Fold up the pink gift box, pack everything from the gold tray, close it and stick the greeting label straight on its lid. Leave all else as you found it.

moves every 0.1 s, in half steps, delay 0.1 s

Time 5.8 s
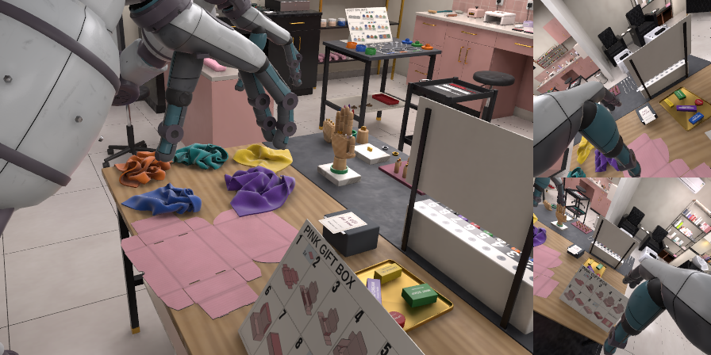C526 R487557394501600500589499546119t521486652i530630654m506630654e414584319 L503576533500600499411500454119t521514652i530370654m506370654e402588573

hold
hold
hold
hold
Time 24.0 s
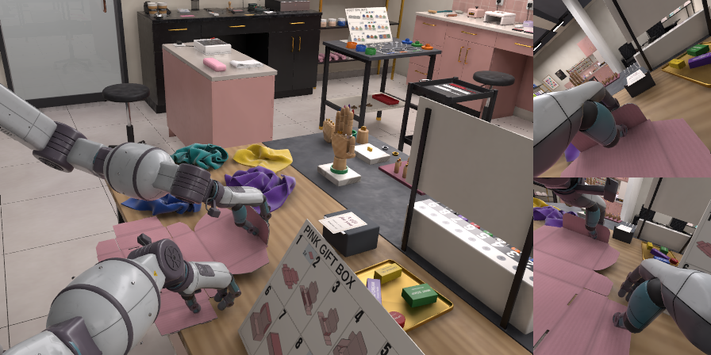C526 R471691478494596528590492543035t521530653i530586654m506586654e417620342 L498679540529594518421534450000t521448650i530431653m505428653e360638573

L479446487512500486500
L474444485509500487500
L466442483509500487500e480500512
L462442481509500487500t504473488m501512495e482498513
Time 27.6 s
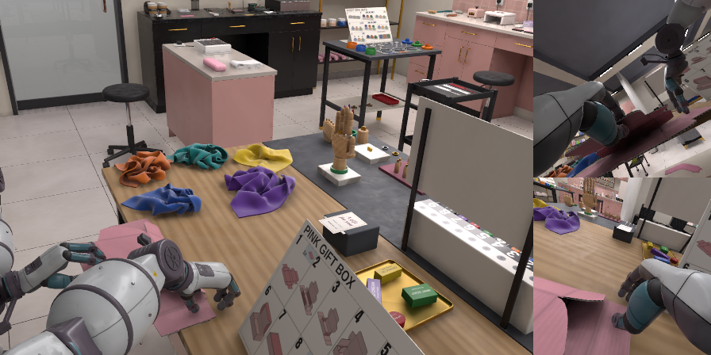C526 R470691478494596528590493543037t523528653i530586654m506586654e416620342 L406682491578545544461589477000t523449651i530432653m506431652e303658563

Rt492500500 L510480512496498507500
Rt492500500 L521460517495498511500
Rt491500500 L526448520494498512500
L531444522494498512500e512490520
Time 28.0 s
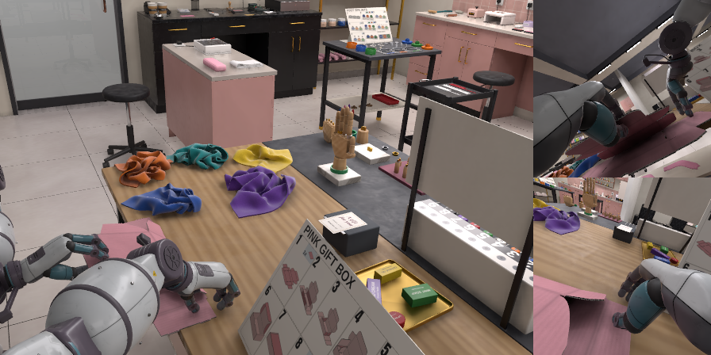C526 R470691478494596529590493543036t522530653i530586654m506586654e416620342 L408676493575549544458587475000t522449651i529432653m506431652e303658564

Rt492500500 L543434526492498516500e524488523
L557424533490500520500e530488524
L566424538487500521500e537488523
L569430541487500521500e546488519
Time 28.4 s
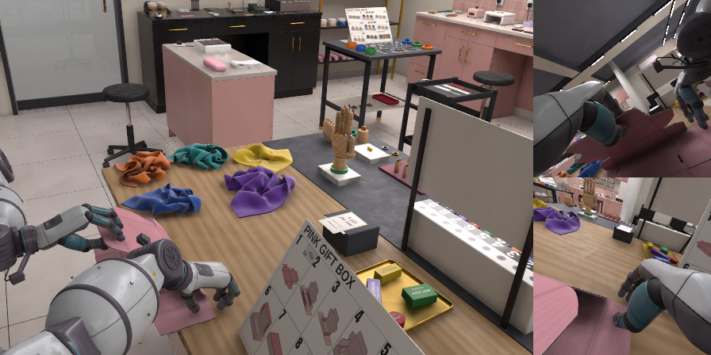C526 R470691479494596529590492543035t521531653i530586654m506586654e416620342 L417661499569561540448579469000t522449651i529432653m506431652e307655569

L574438544490500520500e554486518
L578448546491500518500e558484518
L581460548490498515500e558482518
Rt492498500 L573472546491498513500t502480491i500512495m500507496e550482516
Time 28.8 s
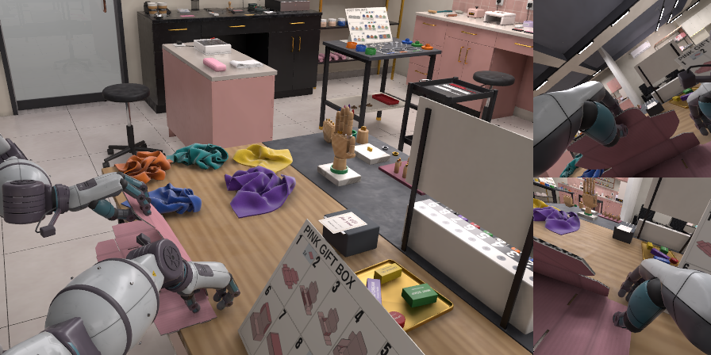C526 R470691478494596529590492543034t521531653i530586654m506586654e416620342 L432649507559573535437569463000t522448651i529432653m506431652e318652573

L546488530495500509500t500494498i500504499m500502499
L517502515t500501500i499500500m500501500
L504506506i499500500m501500500
Lt500501500i500500499
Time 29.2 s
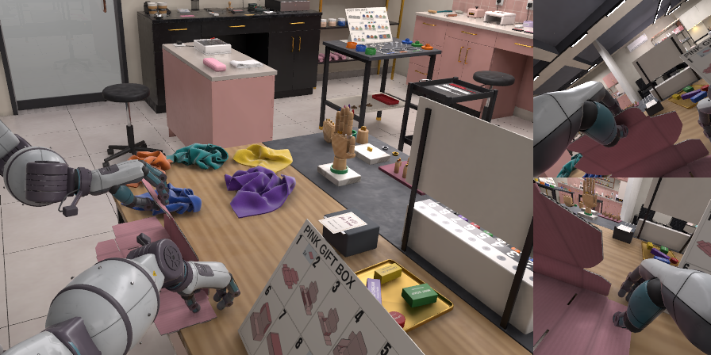C526 R470691479494596529590493543034t521531653i530586654m506586654e416620342 L439645511556577532434564461000t522450651i529430654m506429653e325650575

Lt500501500i500499500m500499500
Rt493497500 L505504503t499503500i500497500m499497500
Lt499511500i500491500m499491500
Rt493497500 Lt499516502i501487501m499486501
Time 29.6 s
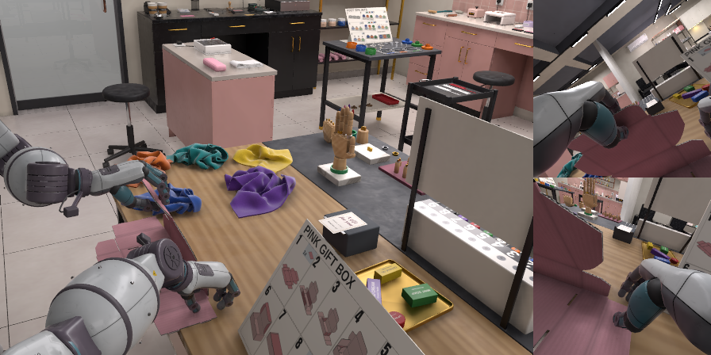C526 R470691479494596528590493543034t521531653i530586654m506586654e416620342 L439646512556576533434564461004t522452651i529428653m506427653e325650575

Lt500513502m500490501
hold
hold
Lt500501500
Li500501500
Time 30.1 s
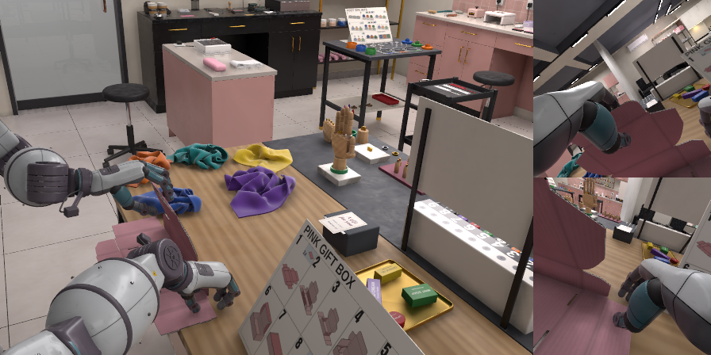C526 R470691479494596529590492543035t521530653i530586654m506586654e416620342 L439646512556576533434565461030t521467653i530416654m506416654e325650575

L499498497
L484480487502500496500
Rt494497500 L468462479504500493500
L463456477505498494500e502508487
R501518494 L457462478504502496500t500503500i500497500m500498500e496504496
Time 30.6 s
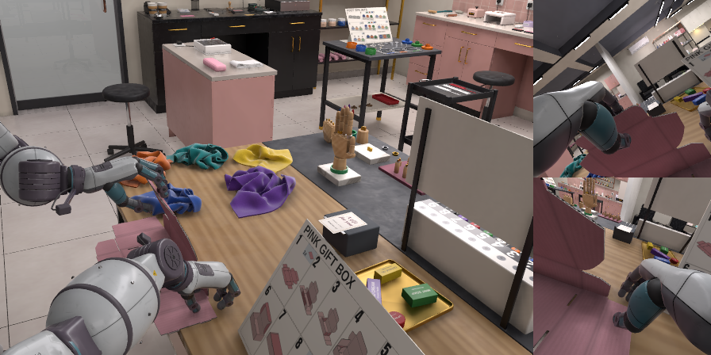C526 R470691479494596529590493543035t521530653i530586654m506586654e416620342 L435641510558574533436567462030t521467653i530417654m506416654e324651574

R503506495 L441488493501510503500t500507500i500494500m500494500e460490527
R502490496 L427522508496518512500t500510500i500491500m500491500e425472556
R499470497 L436552517493522514500e414456573
R497462501t502500500 L453568517494520512500e426454568
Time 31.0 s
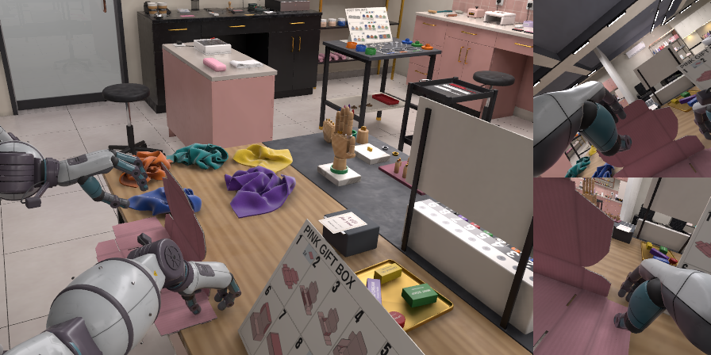C526 R471691478495596528590492543037t517529653i530586654m506586654e417620342 L423638508559575530432566467041t521473653i530411654m506410654e316649579

R497476501t505502500e516480495 L477548511495512509500i500498500
Rt505502500e521476497 L495518502
Rt504502500e521476499
R498504495500500500500t502502500m500499500e515478496 L503508499499502502500
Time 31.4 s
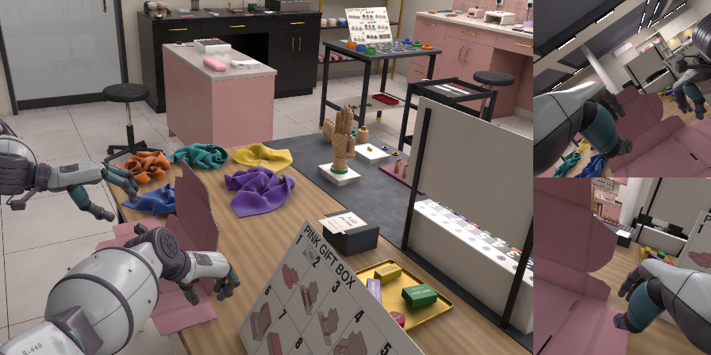C526 R470685478496596528590491543036t520529653i530586654m506586654e419615340 L416648510557579522426561472050t521477653i530407654m506406654e306643588

R465496476500500491500t501505500i500497500m500496500e488478471 L497540505497510505500
R427486454501500480500e454476445 L495572513496518512500
R404484442503500477500i500497500e437476434 L508570520500532518500
R399482442503502477500t500502499i500499500m500499500e433476437 L527550522506542523500
